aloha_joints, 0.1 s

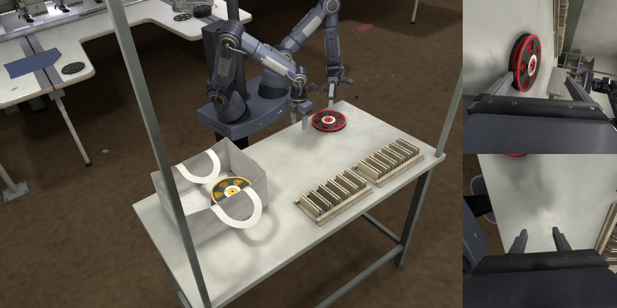R joints -26 30 0 108 -23 53 -42, 402 -64 116, 0 0 -100, 100 -10 0, 52. L joints 64 37 11 125 -123 -56 102, 347 247 44, 49 -80 -34, 18 -29 94, 110. Torso joints 520. Base. Camera 1232 -1085 1051, -62 47 -63, 67 73 -11
[1.115, 0.646, 0.193, 2.174, -2.141, -0.972, 1.776, 1.00, -0.450, 0.529, 0.008, 1.883, -0.403, 0.925, -0.741, 0.47, 0.520, 0.000, 0.000, 0.000]

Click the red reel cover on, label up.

[1.125, 0.635, 0.181, 2.168, -2.161, -0.994, 1.785, 1.00, -0.543, 0.642, 0.027, 1.828, -0.400, 0.901, -0.621, 0.47, 0.520, 0.000, 0.000, 0.000]
